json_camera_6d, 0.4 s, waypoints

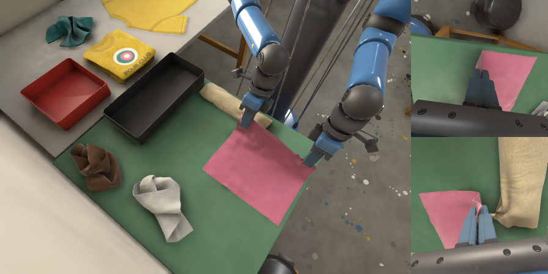R 128 -45 746, -18 65 74, 58 -54 61, 6. L 298 69 677, -18 64 74, -57 55 -62, 3. Base. Camera 1503, 1 -47 -88
{"right": {"position": [0.128, -0.045, 0.746], "rotation": [-0.797, -0.536, 0.277, 0.577, -0.541, 0.612], "gripper": 0.006}, "left": {"position": [0.298, 0.069, 0.677], "rotation": [0.801, 0.536, -0.267, -0.570, 0.545, -0.615], "gripper": 0.003}, "base": [0.000, 0.000, 0.000]}

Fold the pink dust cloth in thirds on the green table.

{"right": {"position": [0.116, -0.030, 0.740], "rotation": [-0.797, -0.536, 0.277, 0.601, -0.661, 0.450], "gripper": 0.006}, "left": {"position": [0.283, 0.086, 0.667], "rotation": [0.801, 0.533, -0.273, -0.596, 0.667, -0.447], "gripper": 0.004}, "base": [0.000, 0.001, 0.000]}
